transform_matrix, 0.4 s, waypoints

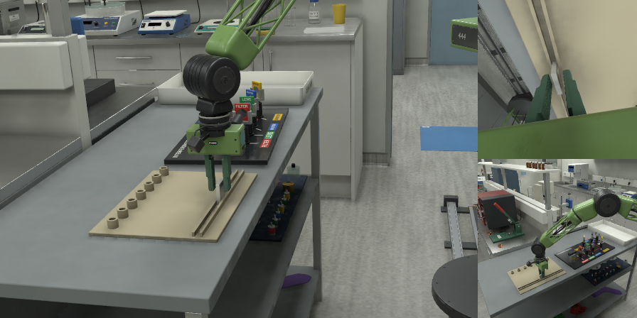R 1038 339 33, -1 0 -100, 86 -51 -1, 22. Base. Camera 1370 1626 546, -27 -91 -32, -95 30 -6
matrix: 0.513 0.859 -0.007 1.038 0.859 -0.513 0.000 0.339 -0.003 -0.006 -1.000 0.033; gripper: 0.022
base: 0.000 0.000 0.000

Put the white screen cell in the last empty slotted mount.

matrix: 0.513 0.859 -0.007 1.037 0.859 -0.513 0.000 0.339 -0.003 -0.006 -1.000 0.033; gripper: 0.000
